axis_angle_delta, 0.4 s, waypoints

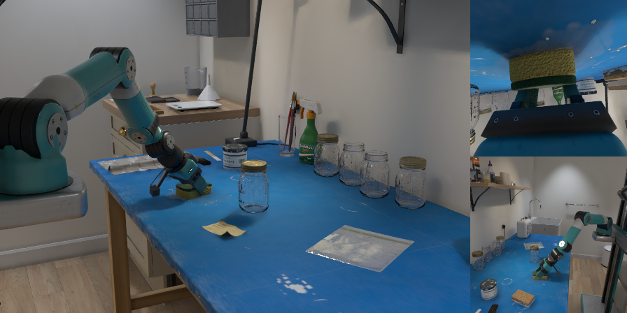R 711 350 28, 62 19 -76, -30 95 0, 42. Camera 156 -1118 512, 41 88 -25, 91 -42 -1

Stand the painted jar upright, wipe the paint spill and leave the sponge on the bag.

position: 5.0 -1.0 -0.3; rotation: -0.71 -0.42 -0.57 0.2; gripper: 3.9
